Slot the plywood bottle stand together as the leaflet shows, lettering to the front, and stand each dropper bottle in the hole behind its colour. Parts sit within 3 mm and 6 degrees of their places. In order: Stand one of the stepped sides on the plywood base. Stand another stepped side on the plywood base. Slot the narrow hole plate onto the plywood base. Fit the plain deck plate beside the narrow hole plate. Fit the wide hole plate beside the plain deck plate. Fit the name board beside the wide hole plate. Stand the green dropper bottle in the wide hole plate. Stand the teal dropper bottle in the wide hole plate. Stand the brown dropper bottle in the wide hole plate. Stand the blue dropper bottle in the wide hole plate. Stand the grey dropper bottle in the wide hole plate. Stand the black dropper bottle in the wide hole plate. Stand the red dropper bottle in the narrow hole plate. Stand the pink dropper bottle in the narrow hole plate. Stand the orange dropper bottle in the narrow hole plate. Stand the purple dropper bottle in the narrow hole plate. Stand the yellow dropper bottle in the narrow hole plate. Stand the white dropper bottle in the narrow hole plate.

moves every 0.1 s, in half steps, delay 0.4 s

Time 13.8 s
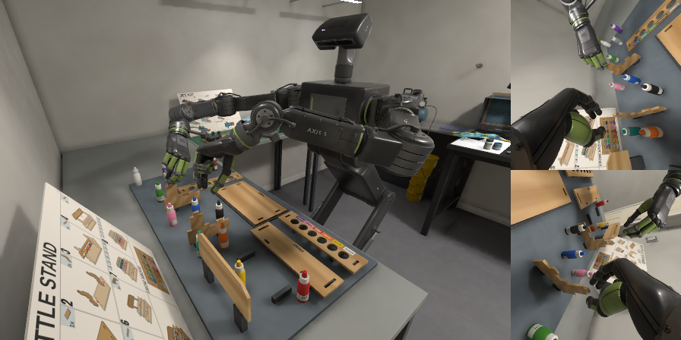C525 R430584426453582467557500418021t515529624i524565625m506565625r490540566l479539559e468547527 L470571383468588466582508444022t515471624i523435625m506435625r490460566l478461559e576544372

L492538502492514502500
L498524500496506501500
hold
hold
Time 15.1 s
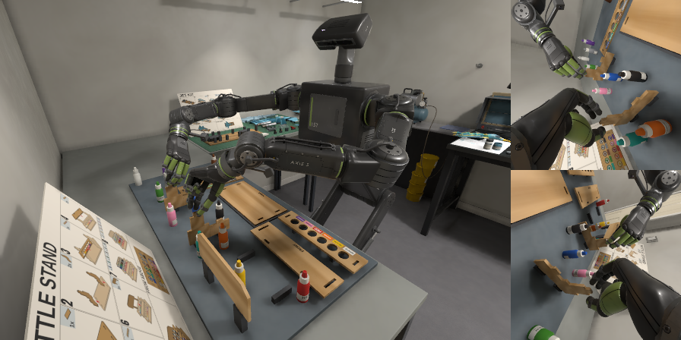C525 R430586425453582467557500418021t515529624i524565625m506565625r490540566l479539559e468548527 L461589385453582467558500418022t515471624i523435625m506435625r490460566l478461559e570554376

R502512502t500505500i500495500m500495500 L502510502t500495500i500505500m500505500
Rt500505500i500495500m500495500 Lt500496500i500505500m500505500
Rt500504500i500495500m500495500 L502500500t500496500i500505500m500505500
Rt500504500i500495500m500495500 Lt500496500i500505500m500505500
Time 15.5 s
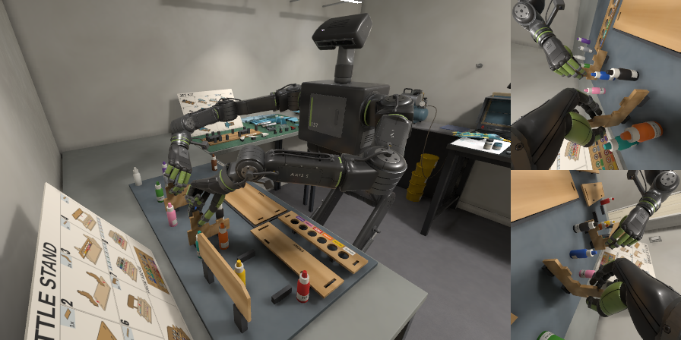C525 R430594425453581466557499418020t515529624i524564625m506564625r490540566l479539559e469553527 L461597384453582467558500418020t515471624i523436625m506435625r490460566l478461559e570558377

Rt500505500i500495500m500495500 Lt500496500i500505500m500505500
Rt499500500i500495500m500499500 Lt500496500i500505500m500505500
Rt500503499i499499499m500499499 Lt500498499i500501499m500500499
R500498500t501508497i499498498m500497498r500500498l500501499 Lt501493497i499502498m500501498r500500499l501500499
